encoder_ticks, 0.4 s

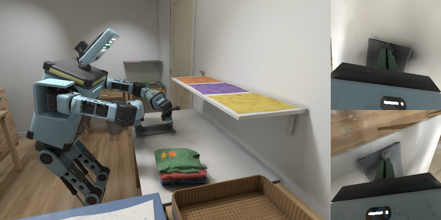R joints 106 16 -102 109 -107 48 -93, 385 89 53, 1 51 -86, -18 85 50, 4. L joints 103 5 -95 61 57 -101 64, 610 129 51, 16 53 -83, 17 -85 -50, 4. Torso joints 423. Base. Camera 539 -1139 598, 3 95 -33, 100 -4 -1
3253,2236,882,3292,825,2600,989,4,3224,2110,967,2742,2695,900,2777,4,423,0,0,2048

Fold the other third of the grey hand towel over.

3217,2270,883,3293,814,2540,956,0,3212,2053,942,2654,2681,887,2748,6,423,0,0,2048
